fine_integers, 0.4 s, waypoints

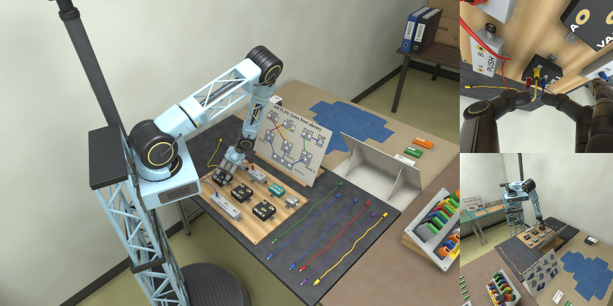R 384 371 120, -37 36 -86, -65 -76 -4, 16, tips 0 -21 157, 30 108 169, 0 18 159, -30 108 169. Camera 99 -960 1393, 17 74 -66, 94 -32 -11
38428,37053,11959,-26607,9664,7173,1591,0,-2140,15720,3034,10834,16896,0,1781,15934,-3034,10846,16910

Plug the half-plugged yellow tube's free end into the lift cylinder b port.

39507,36983,16190,-28462,9120,-210,1568,0,-2105,15822,3034,12409,15791,0,1865,16016,-3034,12436,15719
